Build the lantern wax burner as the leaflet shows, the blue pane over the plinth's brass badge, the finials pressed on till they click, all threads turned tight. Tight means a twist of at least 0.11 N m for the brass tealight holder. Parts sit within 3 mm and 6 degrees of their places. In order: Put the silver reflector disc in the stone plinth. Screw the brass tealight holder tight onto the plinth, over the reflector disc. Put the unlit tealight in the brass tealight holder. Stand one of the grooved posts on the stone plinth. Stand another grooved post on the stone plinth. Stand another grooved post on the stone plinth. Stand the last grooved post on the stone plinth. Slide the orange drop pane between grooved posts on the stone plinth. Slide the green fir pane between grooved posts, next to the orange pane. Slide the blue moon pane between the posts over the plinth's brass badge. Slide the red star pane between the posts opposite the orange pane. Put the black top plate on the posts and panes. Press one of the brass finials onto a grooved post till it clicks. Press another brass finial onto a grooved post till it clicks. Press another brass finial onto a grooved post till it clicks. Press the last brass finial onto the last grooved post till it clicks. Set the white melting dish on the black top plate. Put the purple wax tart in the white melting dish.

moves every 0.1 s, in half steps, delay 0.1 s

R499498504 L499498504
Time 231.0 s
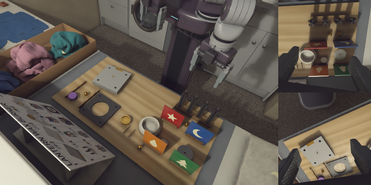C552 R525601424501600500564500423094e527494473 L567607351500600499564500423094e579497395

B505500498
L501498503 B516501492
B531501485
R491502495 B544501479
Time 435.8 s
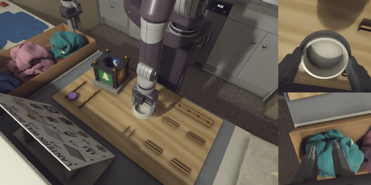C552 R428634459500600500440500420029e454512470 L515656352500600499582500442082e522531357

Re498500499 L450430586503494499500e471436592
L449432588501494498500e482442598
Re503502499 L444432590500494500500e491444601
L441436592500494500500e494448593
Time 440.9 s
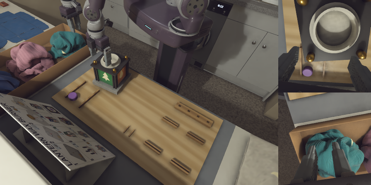C552 R427634459500600500440500420029e454512470 L464637403500600500570500429094e498519405

L439522457499564502500
L442526460501564503500
L444530461501564503500
L445532463499566502500
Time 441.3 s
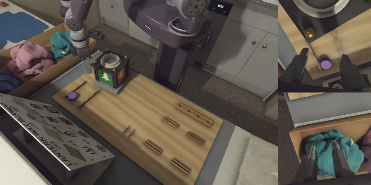C552 R427634459500600500440500420029e454512470 L450642393501600500530500404060e491529399

L447538464499566502500
L447544464499564502500
L449554465499562502500
L454562469499560502500
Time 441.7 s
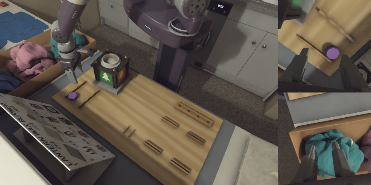C552 R427634459500600500440500420029e454512470 L440649387501600500487501401060e484542395

L465570474501554503500
L476566483501542504500
L490550492499526504500
L497530497499514504500
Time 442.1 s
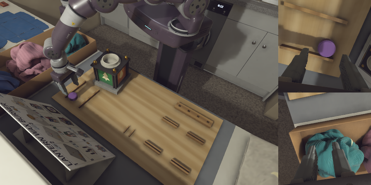C552 R427634459500600500440500420029e454512470 L430664380501600501445501416060e480561391

L500512500499506502500
hold
hold
hold
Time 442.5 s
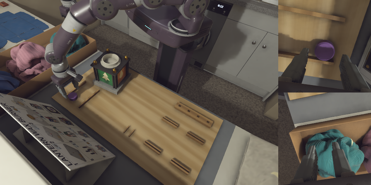C552 R427634459500600500440500420029e454512470 L429668379501600500440500420060e480565391

L502512501
L504524501499500502500
L504530499
L503528499
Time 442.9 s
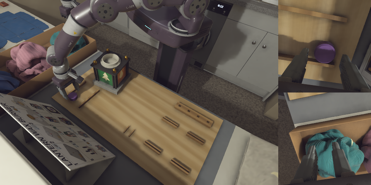C552 R427634459500600500440500420029e454512470 L429672380500600500440500420060e480567391

L503522499
L502514501
hold
L504502501500500500481
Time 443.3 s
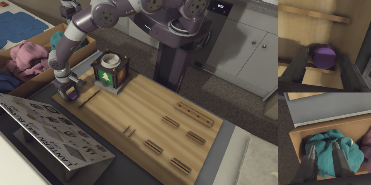C552 R427634459500600500440500420029e454512470 L429676380500600500440500420060e480572391

hold
hold
hold
L503496499
L503490499500500500497
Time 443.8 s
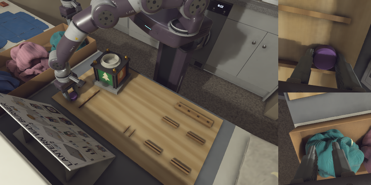C552 R427634459500600500440500420029e454512470 L429676380500600500440500420043e480573391

L504480499
L504462501
L504442501
L511420506
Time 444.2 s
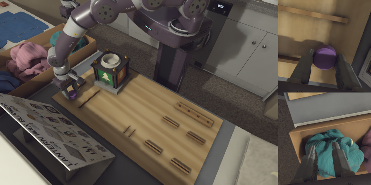C552 R427634459500600500440500420029e454512470 L429671380500600500440500420043e480568391

L519402511
L527398518
L538406524
L549416530
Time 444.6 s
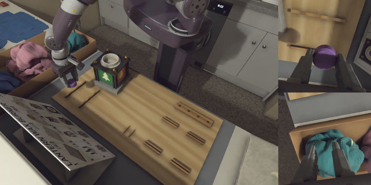C552 R427634459500600500440500420029e454512470 L434651383499600500440499420043e483548393

L555424535
L565436543
L576446549
L585458554
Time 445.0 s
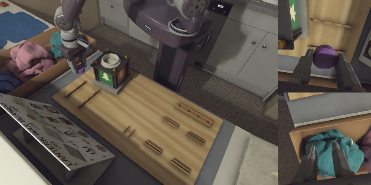C552 R427634459500600500440500420029e454512470 L446637391499600499440499420043e491529398

L592470559
L597484562
L598496563
L585510554
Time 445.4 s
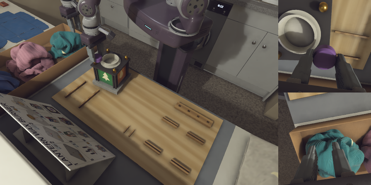C552 R427634459500600500440500420029e454512470 L465632404499600499440499420043e501516405

L567518543
L540516525
L517510511
hold
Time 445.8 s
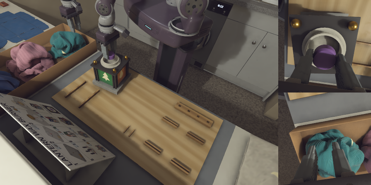C552 R427634459500600500440500420029e454512470 L477635411500600499440499420043e505514411

hold
hold
L503500499
L503504499
L502506501
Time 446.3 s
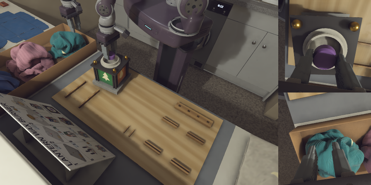C552 R427634459500600500440500420029e454512470 L477635411500600500440500420043e505514411

L500508500
L500510500
L503510499
L504508499
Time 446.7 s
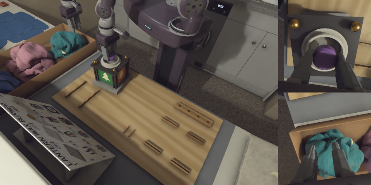C552 R427634459500600500440500420029e454512470 L476637411500600500440500420043e503516411

L504508501
L502508501
L503510499
L503510499
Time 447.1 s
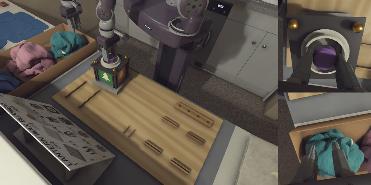C552 R427634459500600500440500420029e454512470 L477640411500600500440500420043e502518411

L502508501
L502508501
L503508499
L503508499
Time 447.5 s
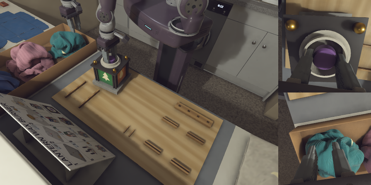C552 R427634459500600500440500420029e454512470 L476642411500600500440500420043e501520411

L502508501
L504506501
hold
L503498499
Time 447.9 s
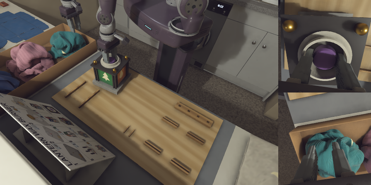C552 R427634459500600500440500420029e454512470 L477644411500600500440500420043e500521411

hold
hold
L502500501500500500505
hold
L503498499
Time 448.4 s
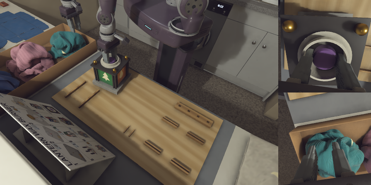C552 R427634459500600500440500420029e454512470 L476644411500600500440500420047e500521411

hold
L503496499
L504486501
L504474501
L502462501
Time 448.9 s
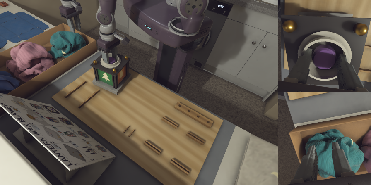C552 R427634459500600500440500420029e454512470 L477643411500600500440500420048e500520411

L504454499
L517454500
L530456498
L552448497
